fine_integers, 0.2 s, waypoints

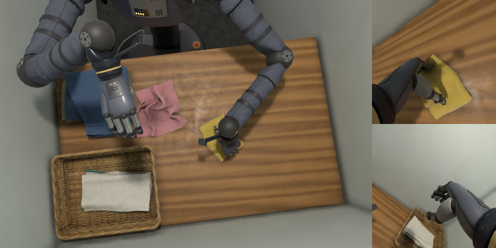R 536 6 483, 48 14 -87, 83 25 50, 40, tips 15 19 124, 21 74 126, 4 74 126, -12 75 122, -27 76 109. L 561 280 37, -31 -14 -94, -85 -40 34, 94, tips 15 8 124, 21 -101 126, 4 -101 125, -12 -102 122, -28 -100 104. Base. Camera 604 134 1169, -10 0 -100, -2 100 0
53600,592,48252,16510,22259,5921,3981,1494,1943,12441,2111,7424,12563,426,7425,12562,-1247,7489,12157,-2748,7641,10950,56130,27998,3749,23970,-15213,-2644,9408,1509,813,12427,2074,-10108,12558,417,-10080,12520,-1217,-10176,12210,-2791,-10037,10448,0,0,0

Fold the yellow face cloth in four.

53723,664,48258,16513,22267,5907,4062,1507,1873,12456,2109,7440,12565,431,7470,12576,-1244,7492,12153,-2682,7618,10944,65035,34139,3749,23835,-15268,-2755,9600,1479,769,12428,2028,-10163,12553,316,-10380,12521,-1294,-10282,12193,-2804,-10163,10362,4,2,6
